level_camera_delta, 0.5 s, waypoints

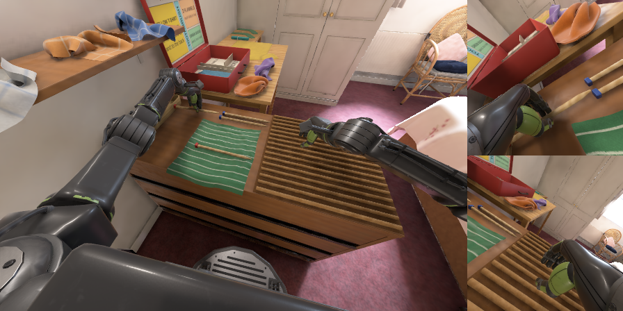R 253 396 409, -12 95 28, 20 -25 95, 30, tips 15 24 124, 21 69 125, 4 69 125, -13 70 122, -27 72 109. L -178 448 685, 6 100 1, -26 3 -97, 7, tips 15 -33 125, 21 -55 126, 4 -56 125, -13 -55 121, -28 -51 110. Base. Head 12 50. Camera 1175, 0 77 64, 100 0 0

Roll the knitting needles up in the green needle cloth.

R499499500499501500501t500500500i500500500m500499500r500500500l500500500 L508490486500500500493t501487496i500508497m500504498r500500500l500500500 B500500500 E499500
